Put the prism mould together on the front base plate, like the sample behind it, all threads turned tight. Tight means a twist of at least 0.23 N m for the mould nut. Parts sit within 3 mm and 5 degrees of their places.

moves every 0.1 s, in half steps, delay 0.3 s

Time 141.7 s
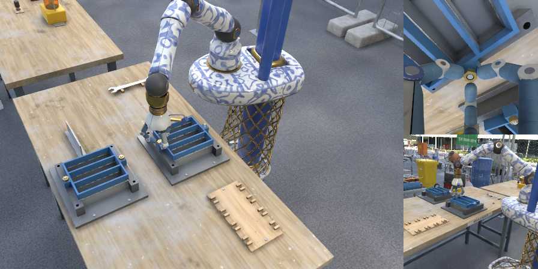C543 R476737492500600500452500412021t500481633i516509632m484510633e496638562

R502500501500388500500
R503500500499390502500
R502498501497388500500e474518513
R502498501498390499500
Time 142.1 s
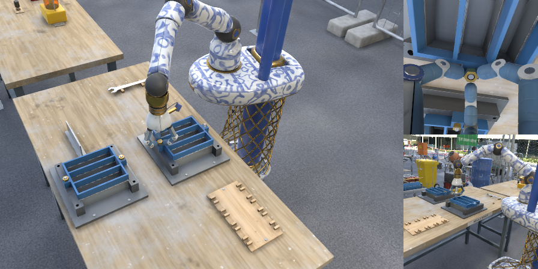C543 R476738493500600500534500406021t500481633i516509632m484510633e491641565

R499498502498390499500
R502500501500388500500
R500500503499390502500
R500500500498392499500
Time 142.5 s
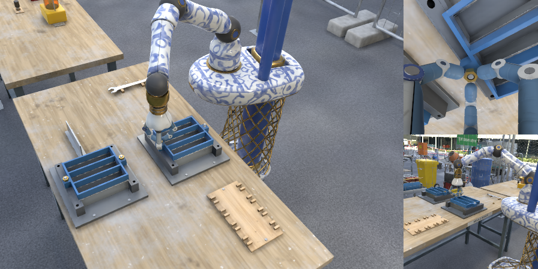C543 R476737493500600500593500464021t500481633i516509632m484510633e486644567

R499498502498406499500
R500500500498426499500
R499500502499458502500
R499500502500486500500
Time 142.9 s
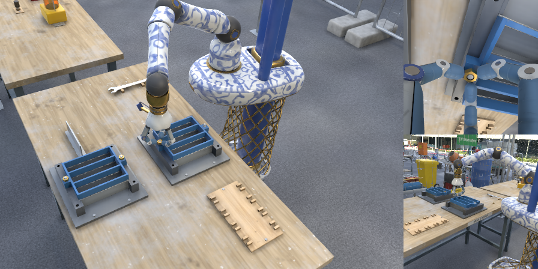C543 R476738493500600500590500544021t500481633i516509632m484510633e482648569

R500500500500498500500
hold
Rt500503500i498499501m503499500
Rt500505500i496498501m504497500
